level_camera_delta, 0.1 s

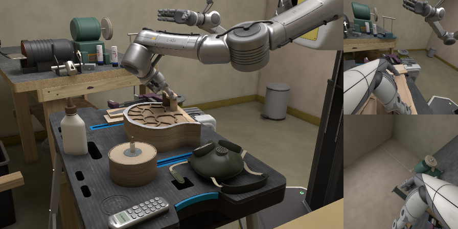R 1 53 1388, -50 -1 -86, -86 -11 50, 104, tips 9 -10 133, 25 112 135, 7 113 135, -11 113 131. L -9 318 1054, 63 75 19, 36 -6 -93, 58, tips 10 0 135, 16 -100 136, 7 -49 67, -11 -46 60. Camera 458, 0 36 93, 100 0 0

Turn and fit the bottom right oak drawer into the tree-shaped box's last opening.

R500500500500500500500 L500500500500500500485t498485501i501515501m500500500r500500500
